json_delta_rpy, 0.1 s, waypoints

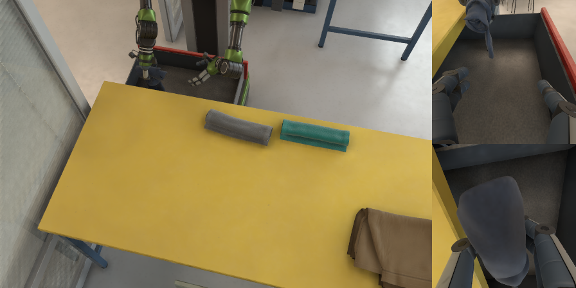R 366 -150 798, 0 0 -100, -100 5 0, 2, tips 0 -9 144, 12 9 146, -12 11 146. L 301 47 787, 9 -82 -57, -99 -1 -14, 109, tips 0 64 146, 12 -63 146, -12 -63 146. Base. Camera 1441 471 2328, -45 -14 -88, -23 97 -3

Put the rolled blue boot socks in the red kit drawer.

{"right": {"position": {"x": -0.3, "y": 0.5, "z": -17.2}, "rotation": {"roll": 0.0, "pitch": -0.1, "yaw": 0.0}, "grip": 0.01, "thumb": {"thumb_x": 0.0, "thumb_y": 1.6, "thumb_z": -0.7}, "index": {"index_x": 0.0, "index_y": -0.8, "index_z": -1.2}, "middle": {"middle_x": 0.0, "middle_y": -0.7, "middle_z": -0.4}}, "left": {"rotation": {"roll": 0.3, "pitch": 0.0, "yaw": 0.0}, "thumb": {"thumb_x": 0.0, "thumb_y": 0.3, "thumb_z": -0.1}, "index": {"index_x": 0.0, "index_y": -0.5, "index_z": 0.6}, "middle": {"middle_x": 0.0, "middle_y": -0.5, "middle_z": 0.6}}, "base": {"forward": -0.6, "left": -0.1, "turn_left": 0.0}}
